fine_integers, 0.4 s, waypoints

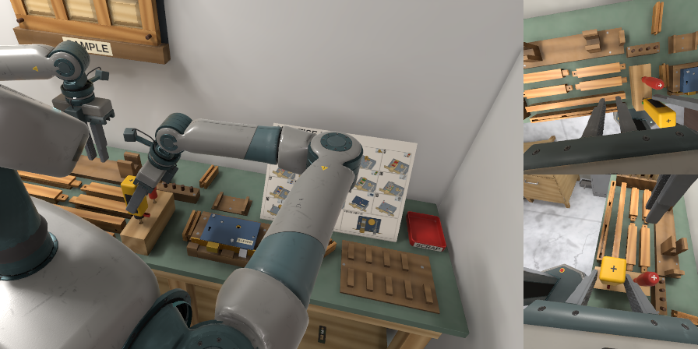R 402 235 165, -15 47 -87, 96 28 -1, 62. L 426 386 231, -1 0 -100, 28 -96 0, 24. Base. Camera -41 -332 805, 69 34 -64, 47 -88 5
40227,23500,16491,-16148,-21519,-4188,6215,42573,38584,23115,31079,4438,-126,2446,0,0,0

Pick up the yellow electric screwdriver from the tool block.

39671,25378,13073,-16156,-21512,-4239,6215,42565,38573,23120,31079,4435,-125,2446,1,3,-3
